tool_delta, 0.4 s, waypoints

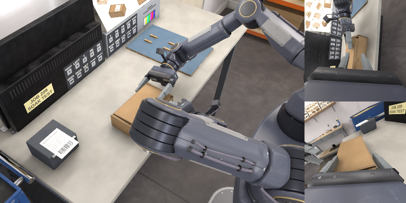R 13 809 784, -55 26 -80, -73 32 61, 108. L 96 773 675, -42 48 77, 44 85 -29, 36. Base. Camera 875, 2 74 68, 100 -3 0

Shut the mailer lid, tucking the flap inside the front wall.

R489501501500500481499 L416454476530494512501 B500500500
